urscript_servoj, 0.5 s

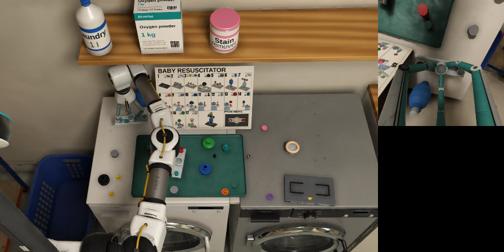R joints 90 12 -86 40 -94 91 130, 716 -53 97, 0 0 -100, 21 98 0, 29, tips 0 -19 199, 18 11 199, -19 11 199. Torso joints 362. Base. Camera -258 -403 1564, 54 5 -84, 4 -100 -4
servoj([1.5681, 0.2014, -1.5015, 0.6903, -1.6449, 1.5806, 2.2680])
rq_move(213)
set_thumb([0.000, -0.019, 0.199])
set_index([0.018, 0.011, 0.199])
set_middle([-0.019, 0.011, 0.199])
set_torso([0.362])
set_base([0.000, 0.000, 0.0000])

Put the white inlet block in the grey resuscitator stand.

servoj([1.5660, 0.2148, -1.4976, 0.6955, -1.6401, 1.5810, 2.2671])
rq_move(234)
set_thumb([0.000, 0.000, 0.192])
set_index([-0.008, -0.005, 0.188])
set_middle([0.008, -0.005, 0.188])
set_base([-0.028, -0.051, 0.0019])
